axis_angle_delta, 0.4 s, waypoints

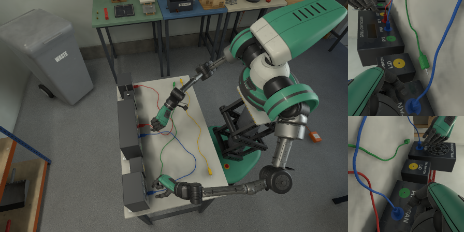R 621 12 903, 76 -15 -64, 19 98 0, 21, tips 15 22 125, 15 72 125, 6 44 70, -10 41 61, -22 39 57. L 659 353 882, 75 16 -64, -19 98 2, 20, tips 15 -23 124, 15 -73 125, 6 -43 71, -10 -42 61, -22 -40 57. Base. Camera 620 569 1801, -12 -55 -83, -98 21 0

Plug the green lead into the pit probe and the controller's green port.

right position: -5.2 -8.4 0.3; rotation: 0.12 0.24 -0.96 27.7; thumb: 0.0 -0.1 0.0; index: 0.0 -0.1 0.0; middle: 0.0 0.0 0.4; ring: 0.0 0.0 0.5; little: 0.1 0.0 0.2
left position: -1.8 -1.8 0.7; rotation: -0.07 0.23 0.97 16.6; gripper: 2.0; thumb: 0.0 0.1 0.1; index: 0.0 0.0 0.0; middle: 0.0 0.0 0.2; ring: 0.0 0.2 0.5; little: 0.1 0.0 0.2
base: 0.0 0.0 0.0
